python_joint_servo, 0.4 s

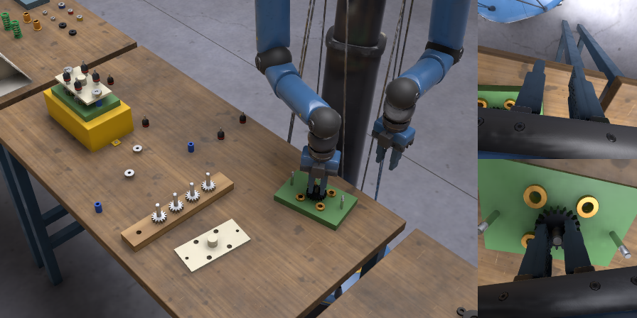R joints -39 0 100 0 -101 34, 359 10 55, 0 0 -100, -9 100 0, 19. L joints -15 -28 134 0 -106 -10, 252 170 107, 0 0 -100, 43 90 0, 30. Torso joints 804. Base. Camera 1497 181 1215, -69 -24 -68, -32 95 0
right.servo_j([-0.679, 0.008, 1.750, 0.003, -1.758, 0.588])
right.gripper.move(0.019)
left.servo_j([-0.260, -0.487, 2.330, 0.001, -1.846, -0.180])
left.gripper.move(0.030)
torso.move(0.804)
base.move(0.000, 0.000, 0.000)

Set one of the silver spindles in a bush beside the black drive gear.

right.servo_j([-0.677, 0.010, 1.797, 0.004, -1.807, 0.586])
